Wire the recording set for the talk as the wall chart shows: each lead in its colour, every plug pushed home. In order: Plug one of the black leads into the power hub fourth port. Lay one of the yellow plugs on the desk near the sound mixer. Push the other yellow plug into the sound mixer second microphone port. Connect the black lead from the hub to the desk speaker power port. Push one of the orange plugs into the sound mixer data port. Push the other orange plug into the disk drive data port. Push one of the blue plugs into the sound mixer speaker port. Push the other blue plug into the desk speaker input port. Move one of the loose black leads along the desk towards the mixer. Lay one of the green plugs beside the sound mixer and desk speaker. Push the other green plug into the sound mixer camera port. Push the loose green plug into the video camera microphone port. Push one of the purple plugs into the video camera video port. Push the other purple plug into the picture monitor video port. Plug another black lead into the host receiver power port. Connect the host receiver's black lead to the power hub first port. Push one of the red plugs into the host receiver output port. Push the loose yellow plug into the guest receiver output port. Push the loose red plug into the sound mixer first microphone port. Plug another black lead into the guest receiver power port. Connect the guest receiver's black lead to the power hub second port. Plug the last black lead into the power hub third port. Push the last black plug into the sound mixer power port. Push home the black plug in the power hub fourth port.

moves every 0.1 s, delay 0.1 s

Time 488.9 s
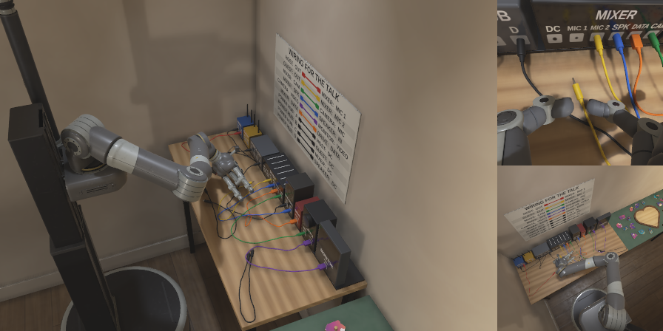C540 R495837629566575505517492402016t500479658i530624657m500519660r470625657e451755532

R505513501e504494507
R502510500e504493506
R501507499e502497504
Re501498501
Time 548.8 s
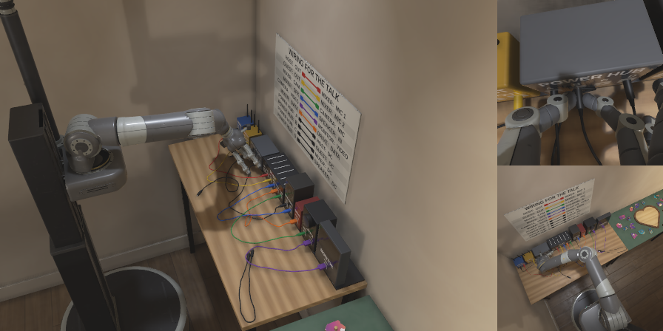C540 R500834673555582518519509402005t500484676i530605671m500512677r470605671e457724577

Ri500493504r500492504
hold
hold
Ri500498500r500495502
R499499500
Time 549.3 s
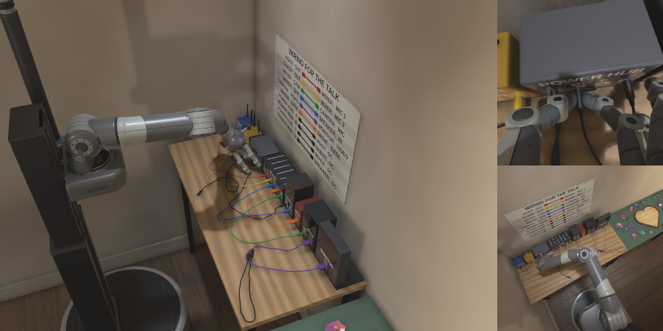C540 R500834673555582518519509402005t500484676i530598675m500512677r470599674e457724577

R498499499i500498501e502502498
R497500499
hold
R497500499
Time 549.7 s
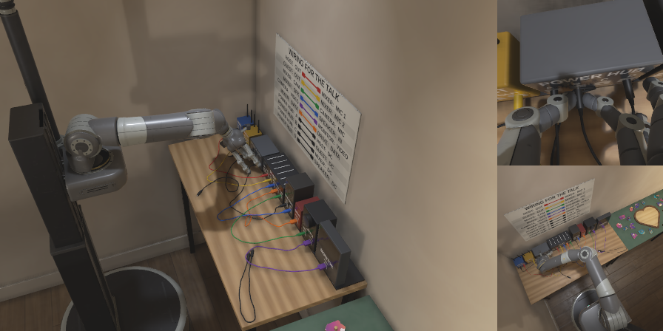C540 R500834673555582518519509402005t500484676i530596676m500512677r470596676e457724577

hold
hold
R500500499
hold
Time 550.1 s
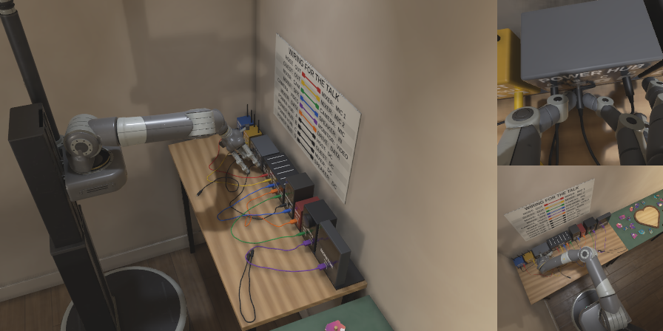C540 R499834672555582518519508402005t500484676i530596676m500512677r470595676e457724577

hold
R498500499
R497499499
R498497499
R499496499
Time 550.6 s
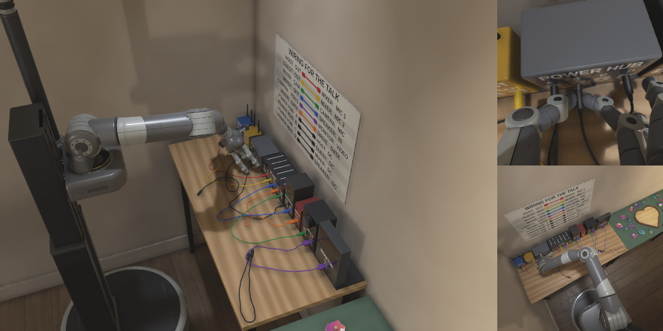C540 R498833672555582518519508402005t500484676i530596676m500512677r470595676e457724577

R499494499
R499494500
R500496500
hold
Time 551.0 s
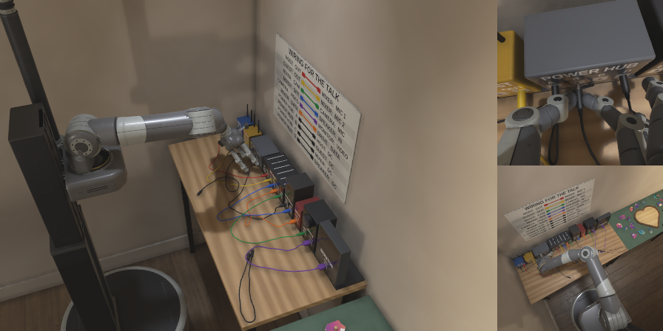C540 R498831672555582518519509402005t500484676i530596676m500512677r470595676e458722576

hold
hold
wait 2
R499502504501501493500
R498504507502502486500
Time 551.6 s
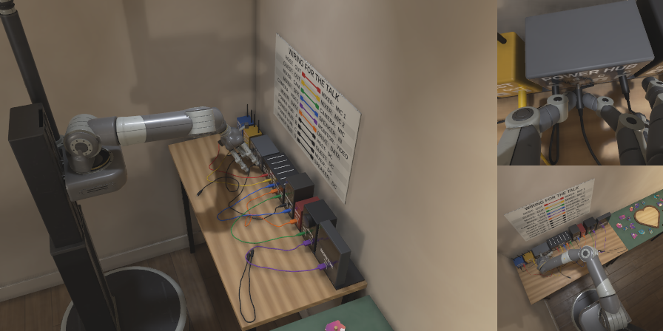C540 R498831672558579518518509402005t500484676i530596676m500512677r470595676e457722577

R498506506502501489500e499514511
R499506503502500495500
R501505499501499500500
R501504498499499503500
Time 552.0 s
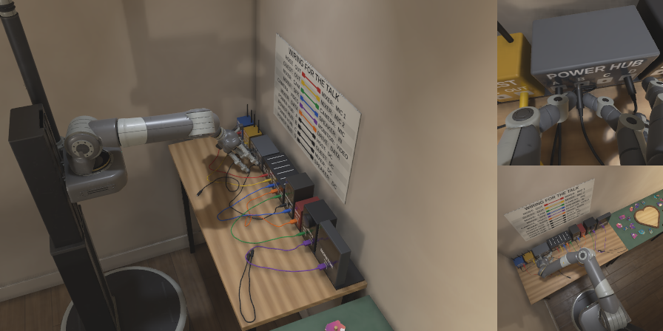C540 R498833674566573519519509402005t500484675i530596676m500512677r470595676e457726579

R502503497499498506500
R502500497499498508500
R503499497498498508500
R502499499498498507500
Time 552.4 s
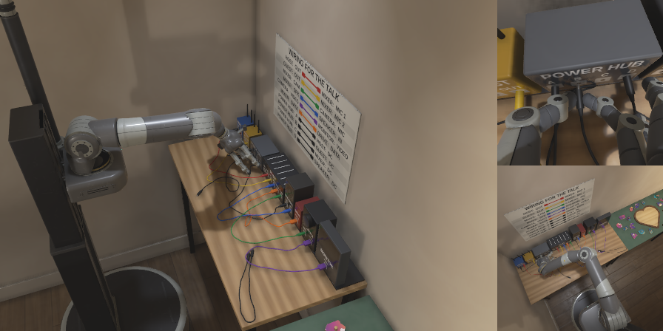C540 R498834672559579519520509402005t500484676i530596676m500512677r470595676e457725578

R502498500
R502499500
R503499500
R503500501
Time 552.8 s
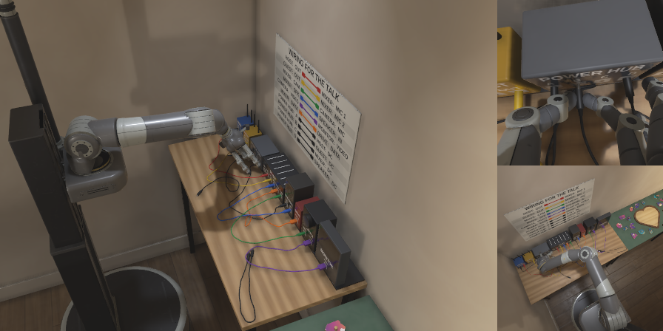C540 R499834672555582519521508403005t500484676i530596676m500512677r470595676e457723577

hold
hold
hold
R500499500
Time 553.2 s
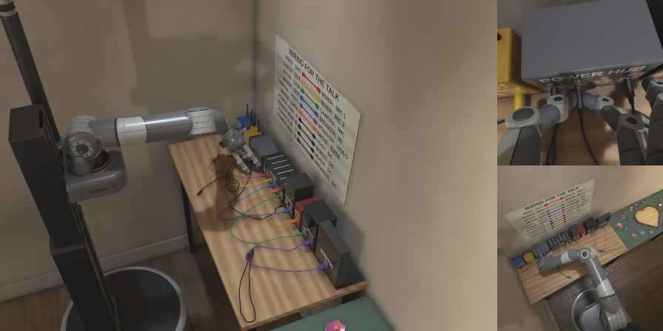C540 R499834673554582519521508403005t500484675i530596676m500512677r470595676e457723577

R498499499501500500500
R497498498503500503500
R497496499505500505500
R498492501507501507500
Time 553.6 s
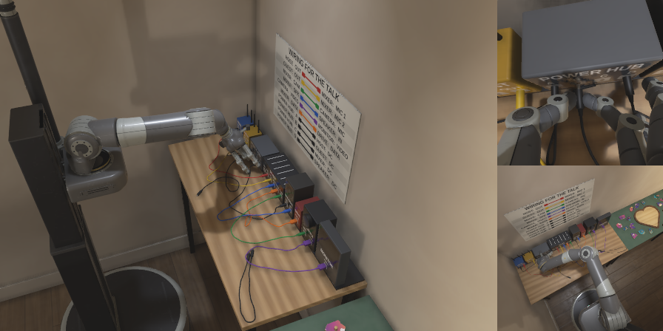C540 R498833672552583521520512403005t500484676i530596676m500512677r470595676e458723575

R498490503508501508500
R500493504506500506500
R501497505
R501502504500499502500
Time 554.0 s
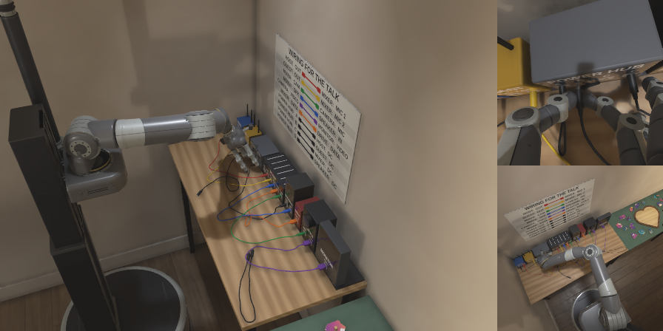C540 R498830674545585528518523404005t500484676i530596676m500512677r470595676e459721569

R500506502
R501506499500500500500
R501506498
R501505497500500499500
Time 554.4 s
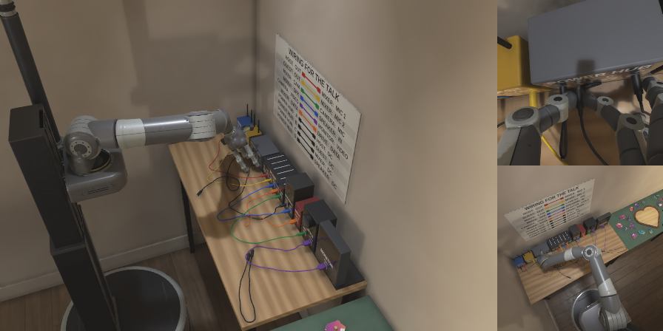C540 R498831674544585528518522404005t500484676i530596676m500512677r470594676e459722570

R501507496501500498500e501507494
R502507494502500496500e502509492
R502508493503500495500e502509491
R503508495503500496500
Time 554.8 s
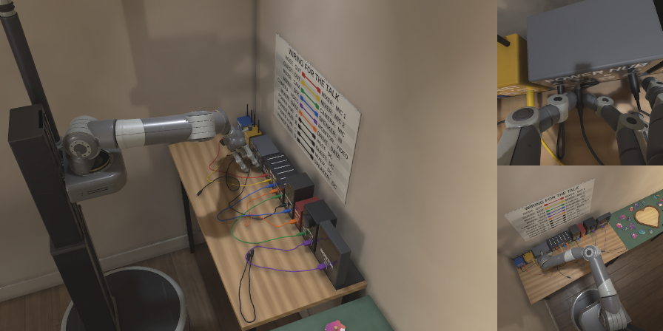C540 R498832673547584527519520404005t500484676i530596676m500512677r470591677e459723570

hold
R504508497504499499500
hold
hold
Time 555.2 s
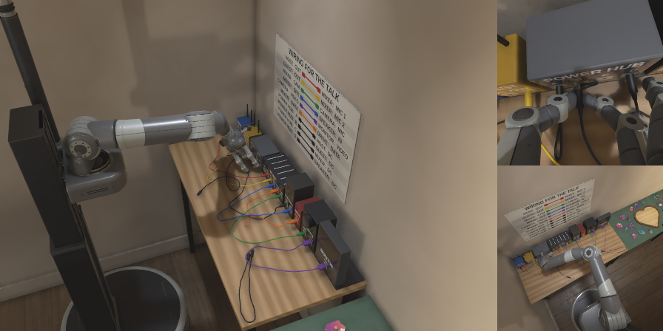C540 R498832673549583526519519404005t500484676i530596676m500512677r470591678e458723571

R503508498
hold
R503507497
R501503498501499498500
R499499499497500496500
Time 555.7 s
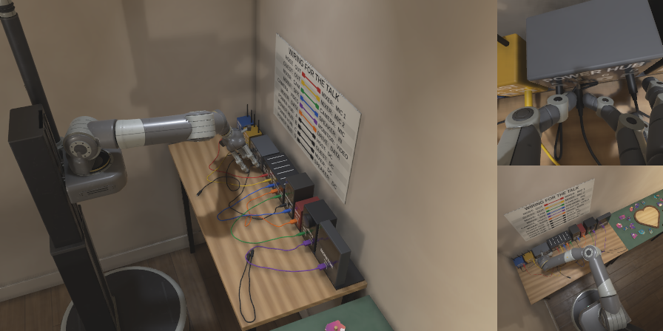C540 R498832673550583526519519404005t500484676i530596676m500512677r470591677e458722571

R494491501493500495500
R490486501490499495500e496487519
R493489500493500497500
hold
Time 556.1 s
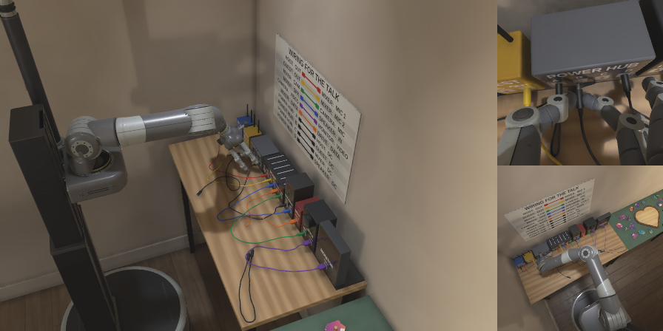C540 R496829672554582518521508402005t500484676i530596676m500512677r470594676e457719577

R500500500
hold
hold
hold
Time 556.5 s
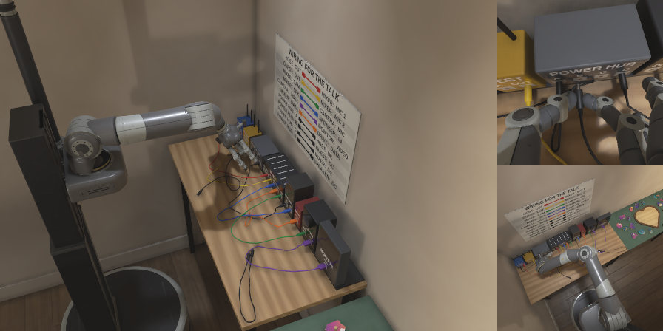C540 R495828672555582516520505402005t500484676i530596676m500512677r470594676e457718578

hold
hold
hold
R495496503494499498500
R490492507489499496500
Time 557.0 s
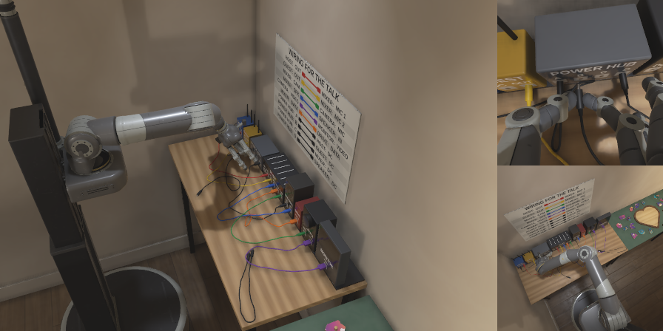C540 R495828672555582515520504402005t500484676i530596676m500512677r470594676e457718578

R486490517487500496500
R483493527487500497500e483502547
R482497534489500498500e480508548
R483500537493500499500e480514544
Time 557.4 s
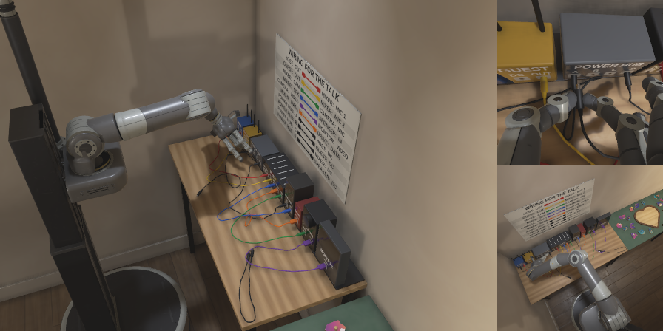C540 R488824683559580499521484404005t500484676i530596676m500512677r470594676e449717599

R486504538
R488509535
R493513529501500500500
R497516521502500500500
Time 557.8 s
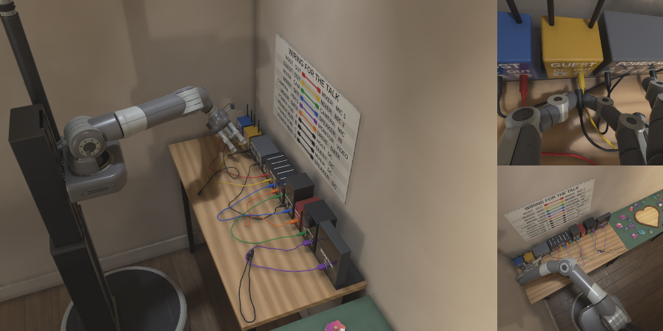C540 R483827697560580497521481404005t500484676i530596676m500512677r470594676e443723611

R502514511502500499500
R504510504
R502505501
hold
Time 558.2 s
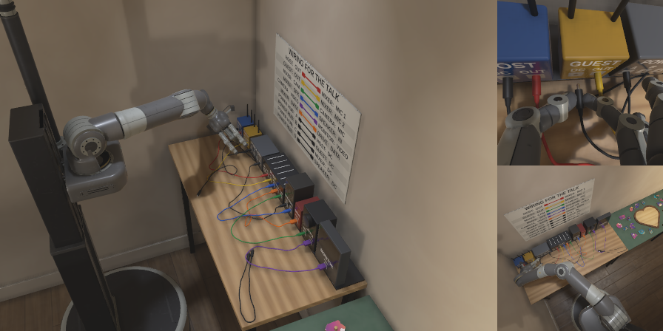C540 R483833701560580498520482404005t500484676i530596676m500512677r470594676e439729617

hold
hold
R501500500
hold
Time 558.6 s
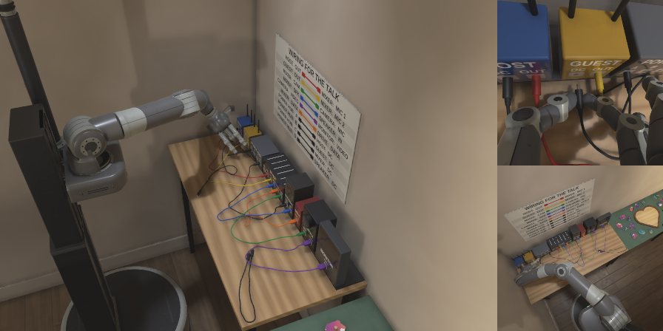C540 R483833701560580498521482404005t500484676i530596676m500512677r470594676e439729616

R501501500500499499500
R505502502501497498500
R508502503501497498500
R507501502
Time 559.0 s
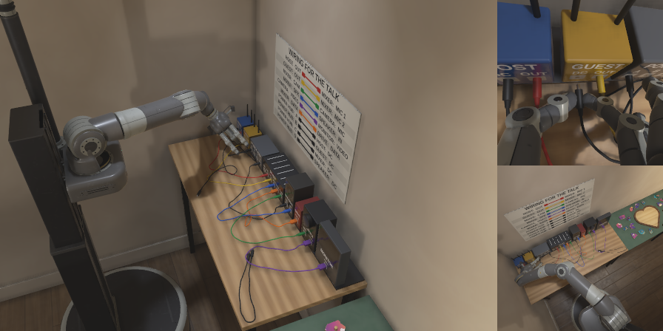C540 R485833702562579500523483404005t500484676i530596676m500512677r470594676e439730616

R505500503
R506500503
R506500502
hold
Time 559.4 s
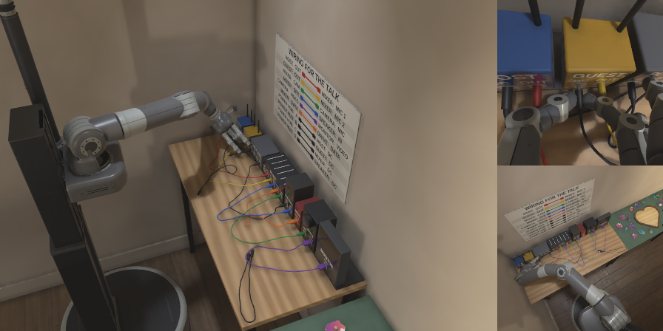C540 R487834703562579501523483404005t500484675i530596676m500512677r470595676e438731617

hold
R503499500500500499500
R504499500500501499500
R505499500
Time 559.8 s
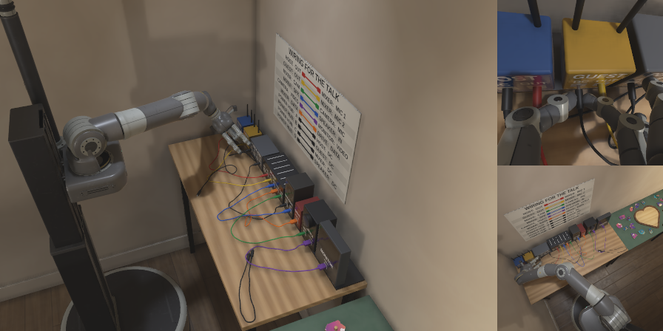C540 R488834703562578500522482404005t500484675i530596676m500512677r470595676e438731617

R506498500501501500500
R507499500
R508500499
R507500500
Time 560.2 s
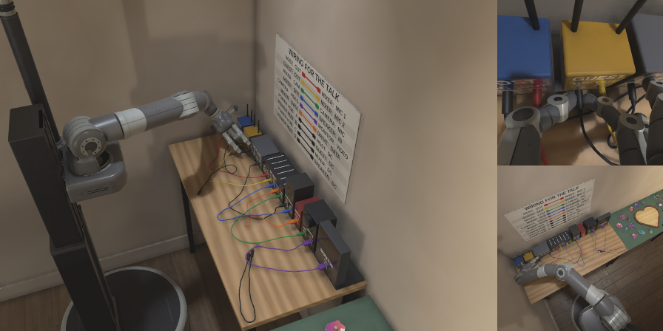C540 R488834703562579500521483404005t500484675i530596676m500512677r470595676e438731617

R507500500
R507499501
R508499502
R509498501
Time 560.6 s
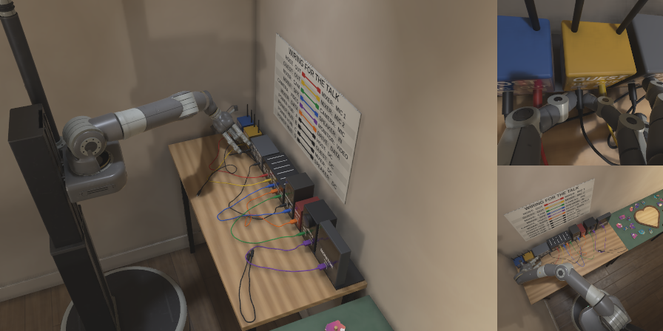C540 R488834704562579500521483404005t500484675i530596676m500512677r470595676e437732618

R509498500500500499500
R511499499500501499500
R512499500500502499500
R512499501500502499500
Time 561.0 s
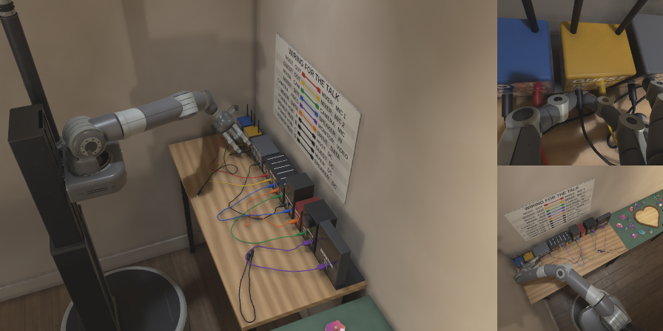C540 R489834704561579499519483403005t500484675i530596676m500512677r470596676e437732618

R511499501500502498500
R509499501
R506499500
hold
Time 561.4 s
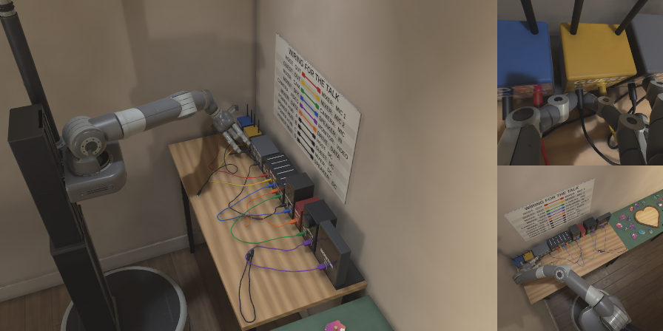C540 R489834704562579497517483403005t500485675i530596676m500513677r470596676e436733620

hold
R503499498500498499500e505501494
R500499497500496499500
R501498498
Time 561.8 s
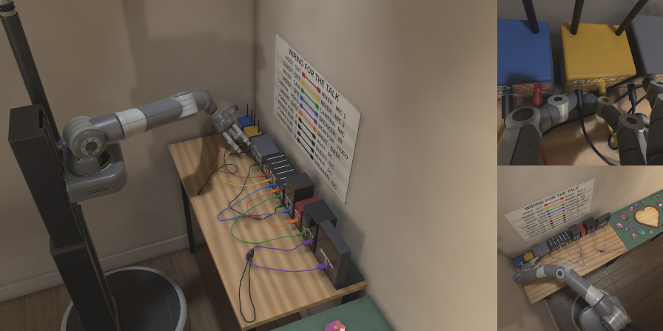C540 R489834704562578499520483404005t500484675i530596676m500512677r470596676e437733618

R503498498
R504498498
R505499497
R506500498
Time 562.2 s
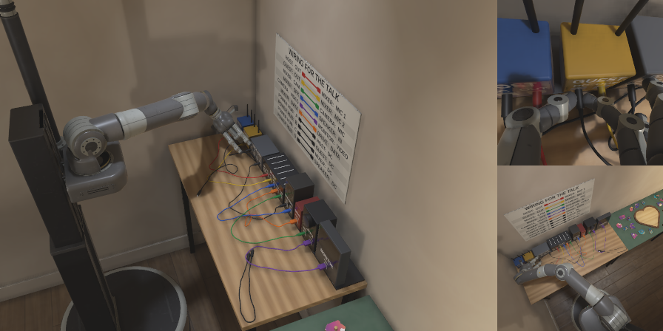C540 R489834704562578499520483404005t500484675i530596676m500512677r470596676e438732618

R505500500
R505499501
R505498501
R506498500
R508497499
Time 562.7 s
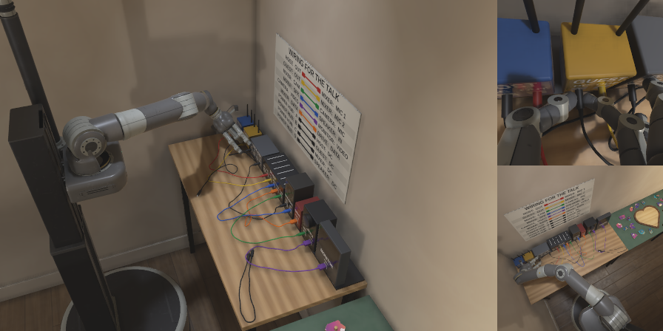C540 R489834704562578499520483404005t500484675i530596676m500512677r470596676e437733618

R509498499500500500500
R510499499500502500500
R512499500500502499500
R512499502500502499500
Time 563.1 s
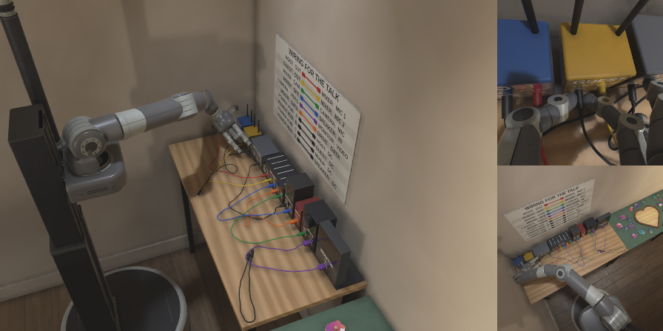C540 R489834704561579498519483403005t500484675i530596676m500512677r470596675e437733619

R509499501
R506499500501502498500
hold
hold
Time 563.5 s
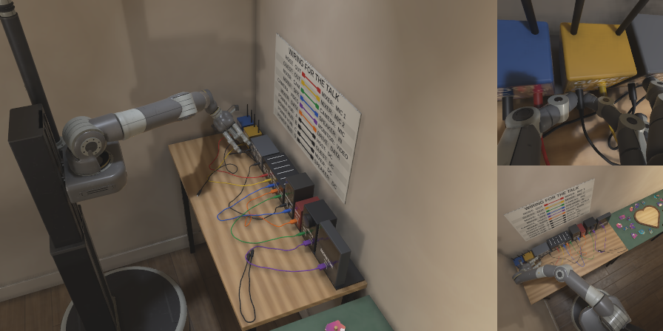C540 R489834704561579497517483403005t500485675i530596676m500513677r470596675e436734620

hold
R504499500500500499500
R501500500t500525487r500499501
Rt500518491i500507496m500471484r500506497
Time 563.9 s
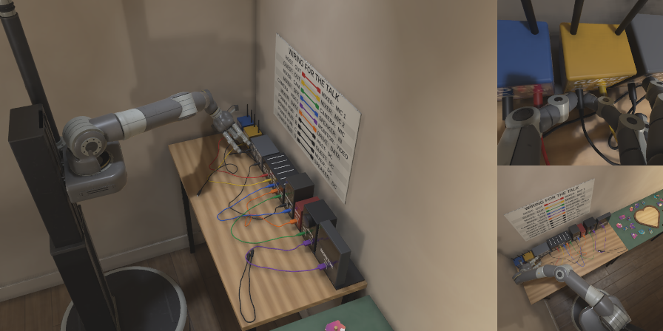C540 R489834704562579497517482403005t500485675i530596676m500513677r470596675e436734620

R501500500t500505497i500520488m500490495r500517490
Rt500496501i500520487m500504500r500522486
Rt500494501i500516489m500505501r500516489
Ri500513490m500505501r500512491
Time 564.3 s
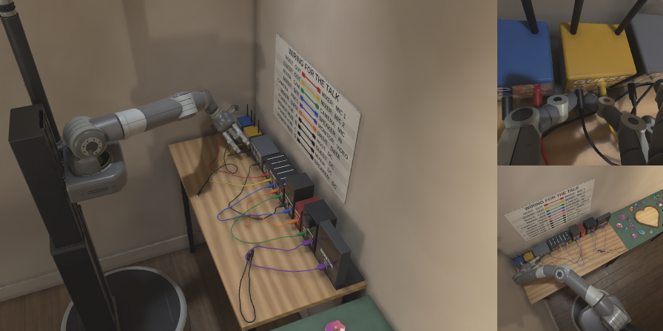C540 R489834704562578497517482403008t500484675i530612667m500515678r470611667e436733620

Rt500494501r500508494
R499499498501502499500t500494502m500501500
R497499496501504499500t500501502m500495500r500502498
R497500497500503499500t500504501
